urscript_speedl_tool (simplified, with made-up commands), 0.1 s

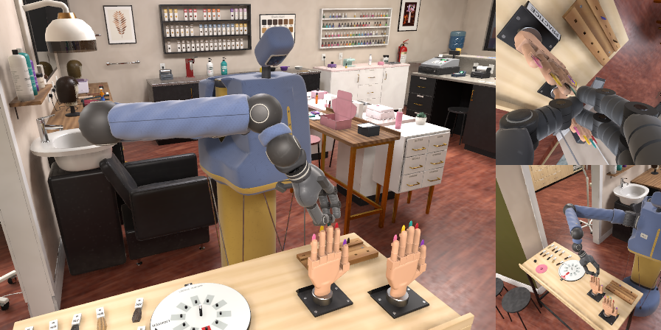R 208 483 855, 51 81 29, 31 -49 81, 0, tips 0 -6 176, 15 7 178, -15 6 177. Base. Camera 767, -1 36 93, 100 2 0

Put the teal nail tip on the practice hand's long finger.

speedl(in_tool([-0.005, -0.013, 0.003, 0.14, 0.02, -0.05]), a=5)
rq_move(255)
set_thumb([0.000, 0.000, 0.000])
set_index([0.000, -0.014, -0.003])
set_middle([0.000, 0.000, 0.000])
set_base([0.000, 0.000, 0.00])
